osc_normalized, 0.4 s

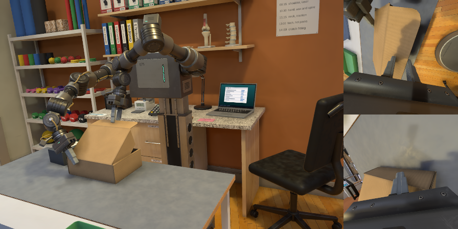R 717 -81 78, 6 57 -82, 3 -82 -57, 0. L 489 -16 206, 41 0 -91, -91 1 -41, 28. Base. Camera 1538 858 546, -86 -46 -24, -45 89 -7

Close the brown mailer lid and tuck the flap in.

[0.000, 0.000, 0.000, 0.000, 0.000, 0.000, 1.00, 0.120, -0.001, -0.267, -0.002, -0.108, -0.007, 0.53, 0.000, 0.000, 0.000]
